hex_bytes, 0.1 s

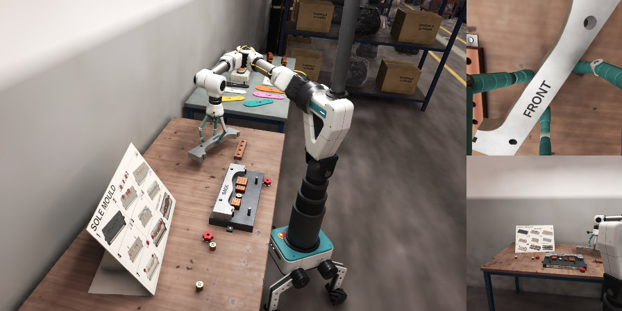R -40 826 1387, 0 100 0, -82 0 57, 59, tips 0 -21 196, 37 23 200, -37 23 200. Base. Camera 900, 4 55 84, 100 -7 0

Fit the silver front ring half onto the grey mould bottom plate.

84673D7BC7FF801970BE6800800800800800800800800800800800800
